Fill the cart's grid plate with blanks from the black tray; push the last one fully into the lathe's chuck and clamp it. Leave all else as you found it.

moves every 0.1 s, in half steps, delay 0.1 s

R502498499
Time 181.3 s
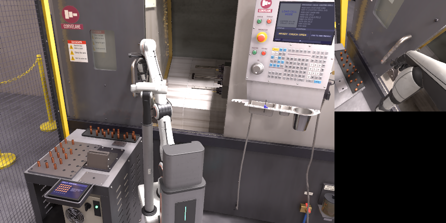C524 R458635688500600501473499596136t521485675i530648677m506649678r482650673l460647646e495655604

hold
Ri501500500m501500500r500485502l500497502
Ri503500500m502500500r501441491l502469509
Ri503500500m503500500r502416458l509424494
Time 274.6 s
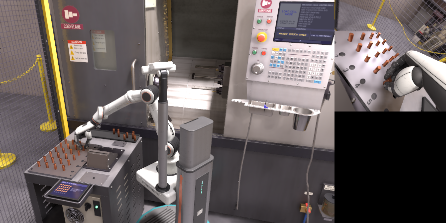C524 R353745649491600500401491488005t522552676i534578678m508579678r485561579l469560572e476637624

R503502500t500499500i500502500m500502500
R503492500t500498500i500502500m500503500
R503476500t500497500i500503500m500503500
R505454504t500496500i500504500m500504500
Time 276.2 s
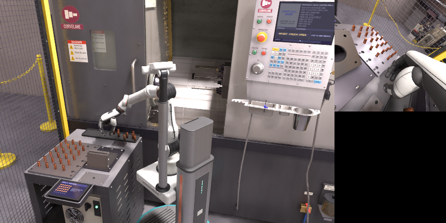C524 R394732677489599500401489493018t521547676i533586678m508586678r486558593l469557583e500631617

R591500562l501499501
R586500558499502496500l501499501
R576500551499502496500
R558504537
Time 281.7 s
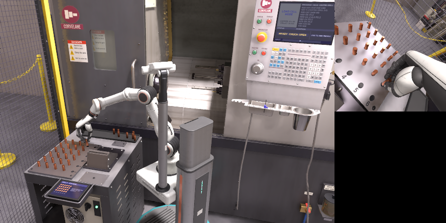C524 R355739664508600501400508496005t522553676i533579678m508578677r486561580l469559573e471640628

hold
R503504500500500497500
R503510500501500494500
R503510500
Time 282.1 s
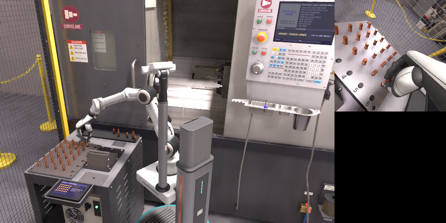C524 R355740664509600501400509496005t522553676i533579678m508578677r486561580l469559573e471640628

R503506500
R501506502
R500506500
R504504499499500508500
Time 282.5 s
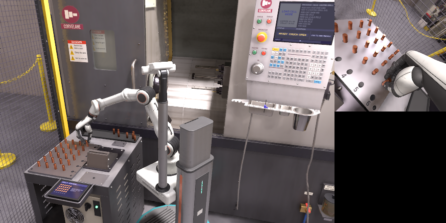C524 R354742664511599501401511496005t522553676i533579678m508578677r486561580l469559573e469641629

R512504499499500516500
R517506500500500523500
R518510501499500526500
R514506502499500516500
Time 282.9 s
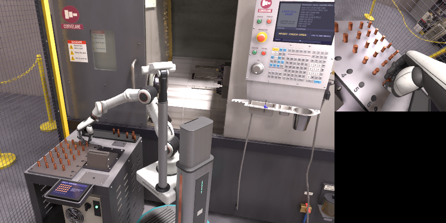C524 R355744664501600500400501496005t522553676i533579678m508578677r486561580l469559573e473639628

R508500501499500506500
hold
R503498500
hold
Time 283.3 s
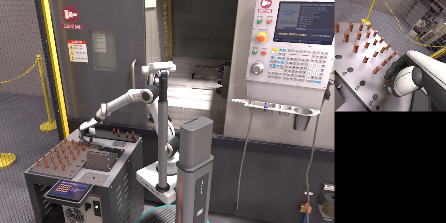C524 R356745664493600500400493496005t522553676i533579678m508578677r486561580l469559573e476638628

hold
R503500500t500507498i499496499m500497499
R503502500t500501500i500499500m500499500
Rt500499500i500501500m500501500
R503498500t500498500i500502500m500502500
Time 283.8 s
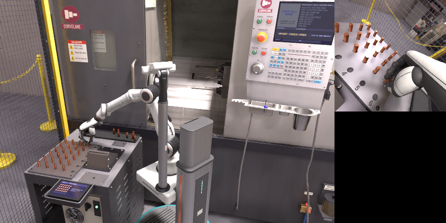C524 R356745664493600500400493496006t522552676i534580678m508579678r486561580l469559573e476638628

R503486500t500498500i500502500m500503500
R503466500t500497500i500503500m500503500
R508446501500502500500t500497500i500503500m500503500
R518438507t500499500
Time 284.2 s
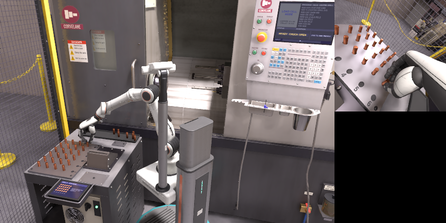C524 R356741664493600500400493496012t522549676i534583678m508582678r486561580l469559573e477637627

R539452518500506500500t500499500i500502500m500503500r500499502l501497504
R558472531500510500500r500497509l501496505
R580486540500512500500i500501500m500502500r501498506l500498508
R592494546500512500500l500499505
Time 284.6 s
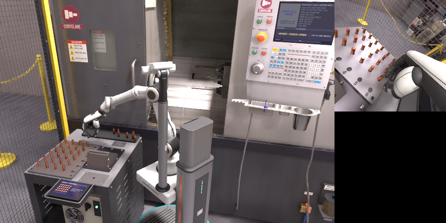C524 R366732669493600501400493502016t522548676i534585678m509585678r486558585l469556577e485634624

R597500549500514500500r500500503l501500503
R597500549500516500500l501500502
R597500549499516498500l501500502
R597500549500514497500r500500503l500500503
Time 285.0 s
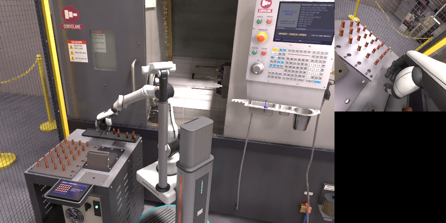C524 R386732680491600502401491513017t522547676i534586678m509586678r486558589l470556582e497632619

R598502551500514497500r500500503
R597500549500514497500r500500503
R597500549500514497500r500499502l501500501
R597500549502514499500
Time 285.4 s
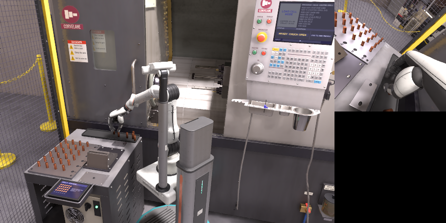C524 R407732691491600503403490523017t522547676i534586678m509586678r486558593l469556584e505631613

R597502549500516497500
R596502551500516497500
R584502545500512497500
R569500536500510497500
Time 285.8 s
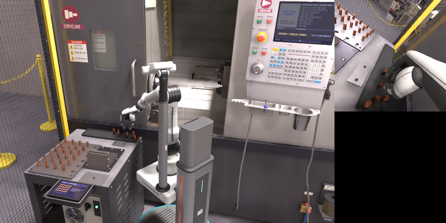C524 R428732702490599504407489534017t522547676i534586678m509586678r486557594l470555585e508631608

R549504526500508497500
R531508514
R513508508500502497500
hold
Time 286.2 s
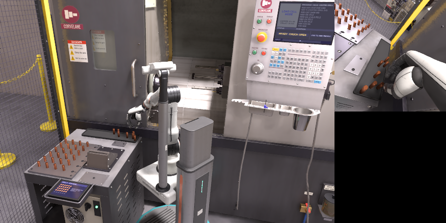C524 R437733707490599504408489538017t522547676i534586678m509586678r486557594l470555585e508631607

hold
hold
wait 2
R500500500
hold
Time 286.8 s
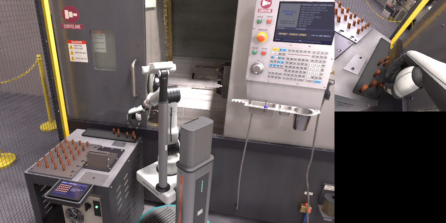C524 R437733707491600505408490539017t522547676i534586678m509586678r486557594l470555585e508631607

R499500498
hold
hold
R500510497
R501522494
